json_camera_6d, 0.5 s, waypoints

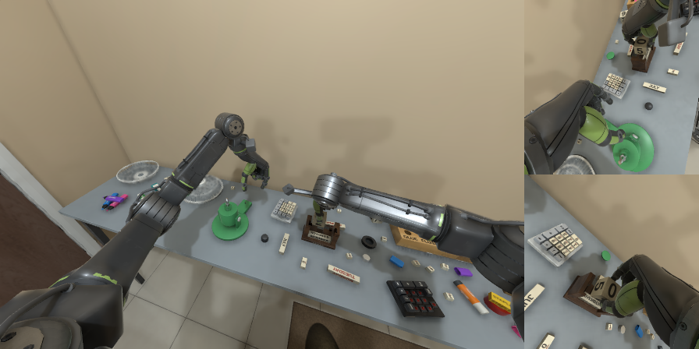R 201 141 609, 12 83 54, 33 -55 77, 22, tips 15 21 125, 14 71 125, 7 45 63, -10 43 56, -22 41 51. L -27 41 601, -17 91 38, -84 7 -54, 37, tips 15 -11 124, 15 -82 126, 6 -44 74, -10 -40 66, -21 -39 60. Base. Head 17 36. Camera 601, 1 -80 -60
{"right": {"position": [0.201, 0.141, 0.609], "rotation": [-0.938, -0.082, 0.338, 0.325, -0.550, 0.769], "gripper": 0.022, "thumb": [0.015, 0.021, 0.125], "index": [0.014, 0.071, 0.125], "middle": [0.007, 0.045, 0.063], "ring": [-0.010, 0.043, 0.056], "little": [-0.022, 0.041, 0.051]}, "left": {"position": [-0.027, 0.041, 0.601], "rotation": [0.514, 0.407, -0.755, -0.841, 0.069, -0.536], "gripper": 0.037, "thumb": [0.015, -0.011, 0.124], "index": [0.015, -0.082, 0.126], "middle": [0.006, -0.044, 0.074], "ring": [-0.010, -0.040, 0.066], "little": [-0.021, -0.039, 0.060]}, "base": [0.000, 0.000, 0.000], "head": [0.305, 0.630]}

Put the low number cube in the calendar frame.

{"right": {"position": [0.202, 0.149, 0.617], "rotation": [-0.936, -0.087, 0.341, 0.333, -0.532, 0.779], "gripper": 0.007, "thumb": [0.015, 0.033, 0.122], "index": [0.016, 0.059, 0.123], "middle": [0.007, 0.045, 0.063], "ring": [-0.010, 0.043, 0.056], "little": [-0.022, 0.042, 0.051]}, "left": {"position": [-0.027, 0.042, 0.601], "rotation": [0.514, 0.408, -0.754, -0.841, 0.068, -0.537], "gripper": 0.037, "thumb": [0.015, -0.011, 0.124], "index": [0.015, -0.083, 0.126], "middle": [0.006, -0.044, 0.074], "ring": [-0.010, -0.040, 0.066], "little": [-0.021, -0.039, 0.059]}, "base": [0.000, 0.000, 0.000], "head": [0.305, 0.628]}
